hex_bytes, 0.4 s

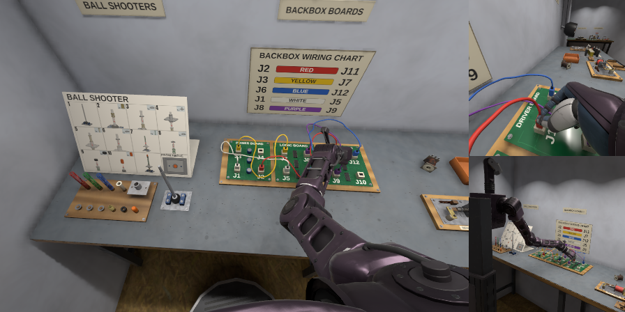R 387 642 499, 6 77 63, 100 -1 -9, 0, tips 15 31 104, 15 43 104, 6 37 55, -8 35 49, -18 34 45. Base. Camera 1526, 0 81 59, 100 0 0

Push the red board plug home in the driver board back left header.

87B823782800800800FFF80383C7E78057AE7E38008008008008008007FE80D7EA802800803
